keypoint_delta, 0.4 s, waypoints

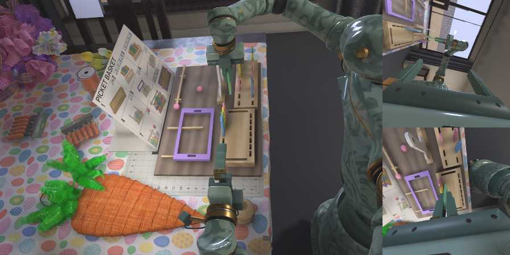R -8 788 898, 1 100 1, 99 -1 -12, 5. L -37 707 503, 12 0 99, -1 -100 0, 110. Base. Camera 1011, -12 74 66, 99 16 0

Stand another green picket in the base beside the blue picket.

R464512392504501499494501501 L500500500
